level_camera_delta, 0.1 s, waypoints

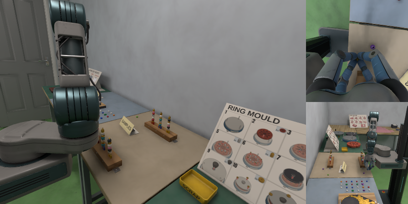R -352 396 679, 0 100 1, 100 0 4, 8, tips 0 -13 157, 15 0 157, 0 15 157, -13 0 157. Base. Camera 442, 2 31 95, 100 -7 0

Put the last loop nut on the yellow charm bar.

R510448492500456500492t500504497i493500496m500493496r508500495 B500500500
